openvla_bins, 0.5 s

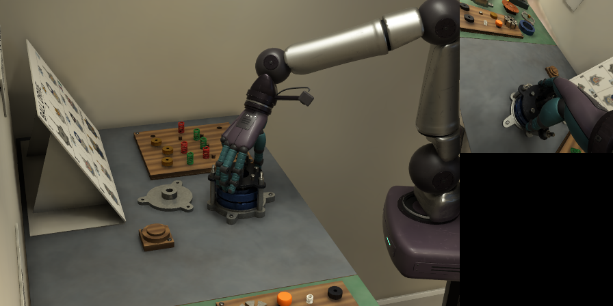R 39 47 1559, 3 88 48, -61 39 -68, 93, tips 9 5 126, 22 115 120, 4 112 124, -12 112 120, -21 38 55. Base. Camera 844, 3 -88 -48

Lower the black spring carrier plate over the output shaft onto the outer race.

129 129 129 128 128 128 227 137 99 129 130 140 122 128 149 124 124 148 121 128 128 128 128 128 128
